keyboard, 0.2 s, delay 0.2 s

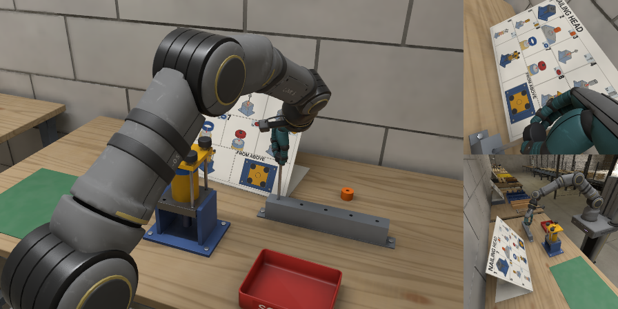R 109 442 820, 2 100 2, -16 -1 99, 21, tips 13 22 104, 19 55 105, 5 56 105. Base. Camera 605, 0 47 88, 100 0 0

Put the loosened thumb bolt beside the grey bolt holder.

> f15 x15
